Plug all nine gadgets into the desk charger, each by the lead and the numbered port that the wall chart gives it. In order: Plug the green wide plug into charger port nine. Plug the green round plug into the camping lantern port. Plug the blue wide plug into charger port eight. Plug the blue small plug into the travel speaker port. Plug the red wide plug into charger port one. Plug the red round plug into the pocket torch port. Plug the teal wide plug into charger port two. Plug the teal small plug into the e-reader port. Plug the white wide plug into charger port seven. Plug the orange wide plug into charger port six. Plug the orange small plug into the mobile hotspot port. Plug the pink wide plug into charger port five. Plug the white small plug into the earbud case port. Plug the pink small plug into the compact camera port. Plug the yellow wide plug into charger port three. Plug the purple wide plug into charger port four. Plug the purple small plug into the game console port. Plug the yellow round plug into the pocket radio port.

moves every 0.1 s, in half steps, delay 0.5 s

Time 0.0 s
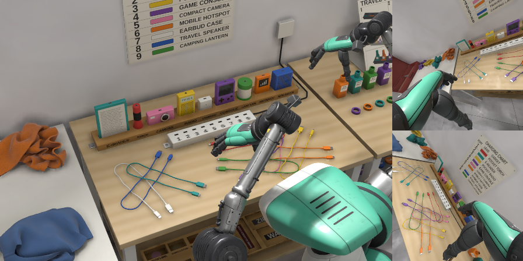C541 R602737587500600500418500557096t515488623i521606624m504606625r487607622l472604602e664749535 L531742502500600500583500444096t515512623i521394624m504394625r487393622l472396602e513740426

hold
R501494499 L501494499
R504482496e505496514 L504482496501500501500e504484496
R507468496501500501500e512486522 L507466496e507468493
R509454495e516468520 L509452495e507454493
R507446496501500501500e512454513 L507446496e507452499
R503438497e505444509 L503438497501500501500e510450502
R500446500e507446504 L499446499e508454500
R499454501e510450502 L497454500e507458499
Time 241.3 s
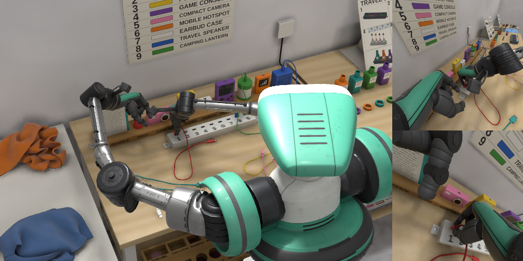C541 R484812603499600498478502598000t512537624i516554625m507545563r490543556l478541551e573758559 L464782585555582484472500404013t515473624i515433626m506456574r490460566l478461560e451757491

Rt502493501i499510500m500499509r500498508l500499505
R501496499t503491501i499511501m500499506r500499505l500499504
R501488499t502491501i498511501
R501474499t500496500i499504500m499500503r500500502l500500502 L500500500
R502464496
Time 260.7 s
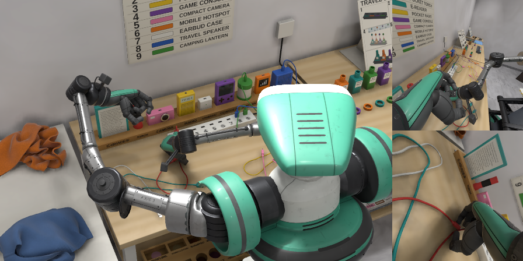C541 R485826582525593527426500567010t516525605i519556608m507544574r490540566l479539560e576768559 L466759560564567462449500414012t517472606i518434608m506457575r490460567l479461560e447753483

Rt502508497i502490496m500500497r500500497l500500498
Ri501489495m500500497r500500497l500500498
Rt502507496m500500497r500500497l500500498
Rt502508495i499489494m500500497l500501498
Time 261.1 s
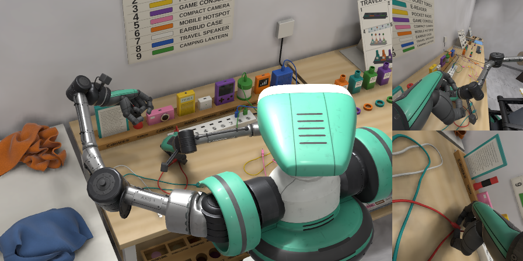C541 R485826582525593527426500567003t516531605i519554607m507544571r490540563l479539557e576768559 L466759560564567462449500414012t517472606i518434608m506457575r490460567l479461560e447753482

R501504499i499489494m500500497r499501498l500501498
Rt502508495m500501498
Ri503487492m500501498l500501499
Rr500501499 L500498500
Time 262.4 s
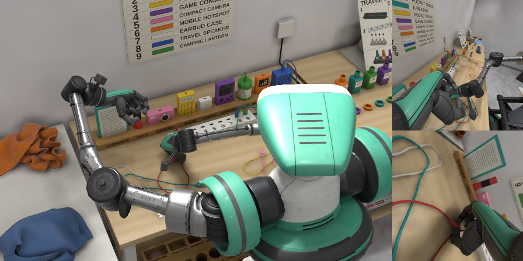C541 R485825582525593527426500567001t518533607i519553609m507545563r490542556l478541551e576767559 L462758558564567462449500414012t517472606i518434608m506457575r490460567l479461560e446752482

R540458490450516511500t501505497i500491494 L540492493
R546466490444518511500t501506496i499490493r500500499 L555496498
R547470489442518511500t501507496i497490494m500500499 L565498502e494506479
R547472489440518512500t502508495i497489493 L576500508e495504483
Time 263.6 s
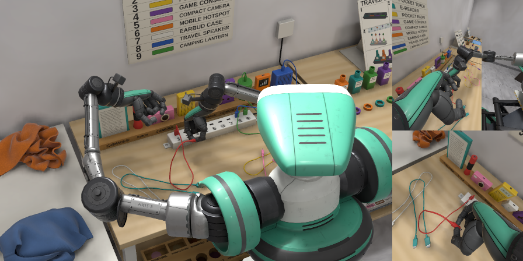C541 R502799574505587450439542567000t517534607i519553610m507545563r490543556l478542551e597768568 L478756555563567461448500414012t517472606i518434608m506457575r490460567l479461560e444753475

R537482487452514510500 L567540528e515518527
R527488488463510507500 L554532523e512514524
R517492492476506506500t500508495 L542522519
R510496496489504502500t500505497i502490494 L524514511
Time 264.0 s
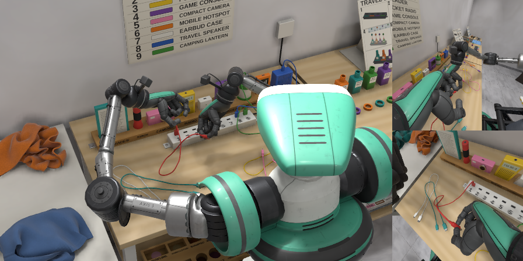C541 R511792570490560421443562554000t517534607i519553610m507545563r490543556l478542551e607775568 L495763560564567461448500414012t517472606i518434608m506457575r490460567l479461560e446757479

Rt500503498i502492495
Rl500500501
Rm500500501
Ri499492495r500500501
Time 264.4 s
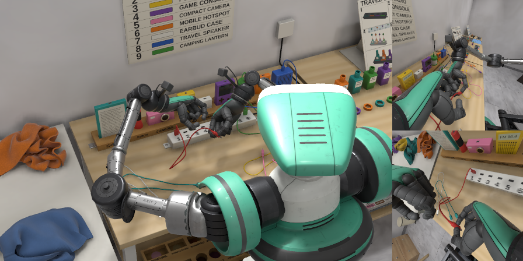C541 R518787567478530407443573538000t517534607i519553610m507545563r490543556l478542551e615782565 L509771566564567461448500414012t517472606i518434608m506457575r490460567l479461560e448760484

hold
hold
hold
hold
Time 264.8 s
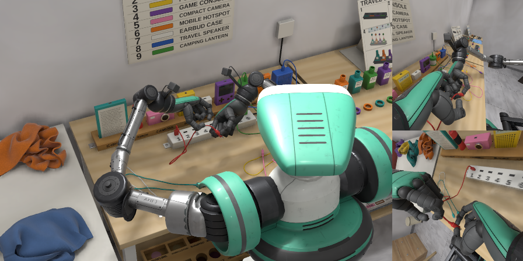C541 R520786567476525406443574535000t517534607i521553610m507545563r490543556l478542551e617783564 L512773568564567462449500414012t517472606i518434608m506457575r490460567l479461560e449761486

hold
R501500499497504500500t500504497 L503500500
R501500499496508501500 L504500502
R501500499493514501500 L510502502
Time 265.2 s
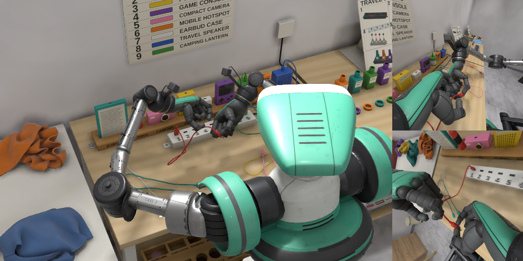C541 R520787567476525406443574535001t517533608i519553610m507545563r490543557l478542551e617783564 L512773568564567462449500414012t517472606i518434608m506457575r490460567l479461560e449761486

R501500499491520503500 L511502503
R500500497490524501500 L513502502
R500500497490524501500 L514502503
R500500500493518501500 L517504503
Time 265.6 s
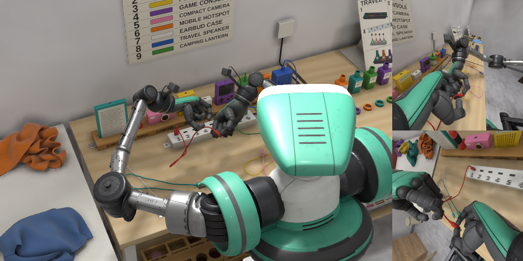C541 R520787567475525406443574535001t517533608i519553610m507545563r490543557l478542551e617783564 L512773568564567462449500414012t517472606i518434608m506457575r490460567l479461560e449761486

R500500500496512501500 L517504503499500499500
L515504505
L513506505
L508512506
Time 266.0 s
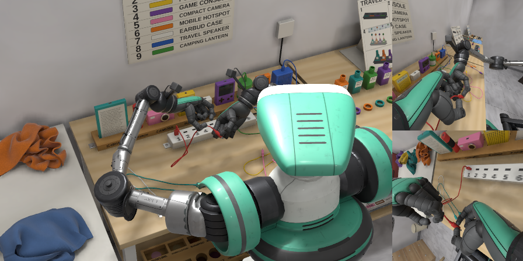C541 R519786566463519409447576538001t517533608i519553610m507545563r490543557l478542551e622786562 L514773568564567462449500414012t517472606i518434608m506457575r490460567l479461560e450762487

L504518504
L501524504
L500526503
L500526500
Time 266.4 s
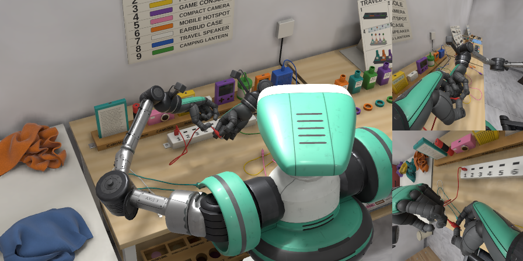C541 R519786566454516412450577540001t517533608i519553610m507545563r490543557l478542551e625788561 L517774569564566461449500414012t517472606i518434608m506457575r490460567l479461560e450762488

L503522497
L504514496
L504508496
Rt500505496i502491494 L504504496
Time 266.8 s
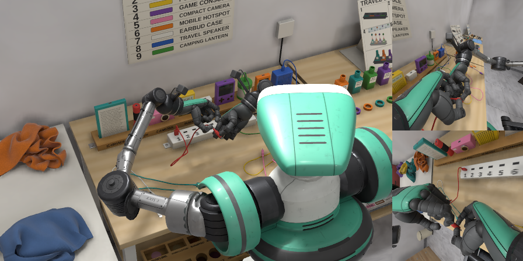C541 R519786566454516412450577540001t517533608i519553610m507545563r490543557l478542551e625788561 L518777570564566461449500414012t517472606i518434608m506457575r490460567l479461560e451764489

Rt500506496i502490493
Rt500507496i502489493r499500499
Rt501507495i502489492m500500499
Rt501504497i500492495l500500499 L500500500
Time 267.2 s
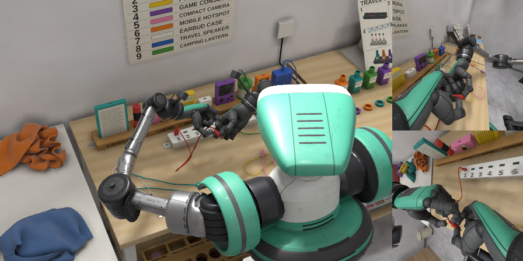C541 R519786566454516412450577540001t516533608i519553610m507545563r490543557l478542551e625788561 L518782570564566461449500414012t517472606i518434608m506457574r490460567l479461560e451766488

Rt501503498
Rl501500500
Rm500500501
Rr500500501
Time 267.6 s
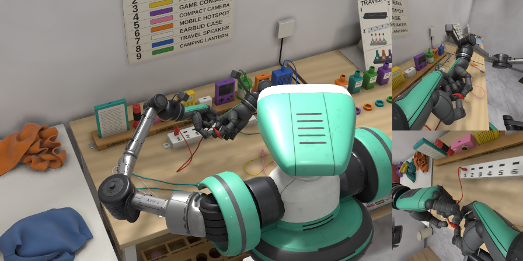C541 R519786566454516412450577540000t516534607i521553610m507545563r490543556l478542551e625788561 L519782570564566461449500414012t517472606i518434608m506457574r490460567l479461560e451766488

hold
hold
hold
hold
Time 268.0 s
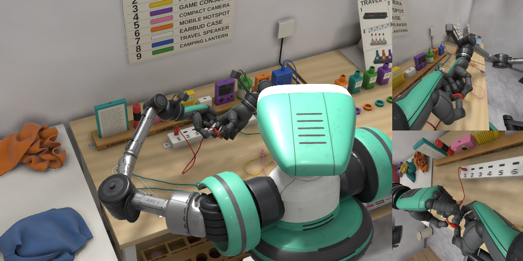C541 R519786566454516412450577540000t516534607i521553610m507545563r489543556l478542551e625788561 L519782570564566461449500414012t517472606i518434608m506457574r490460567l479461560e451766488

L501498499507496507500t500495500i500505500
L500496497512494513500e488482484
L500496497512496510500i500505500
Li501505500
